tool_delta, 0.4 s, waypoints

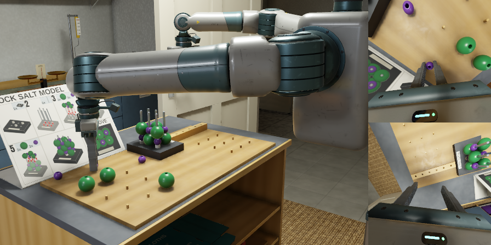R -4 287 1544, 0 100 0, -90 0 -44, 80. L -307 474 1166, 0 100 0, 16 0 -99, 25. Base. Camera 502, -1 27 96, 100 2 0

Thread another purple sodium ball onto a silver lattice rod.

R500500500 L507496478500500500498 B500500500
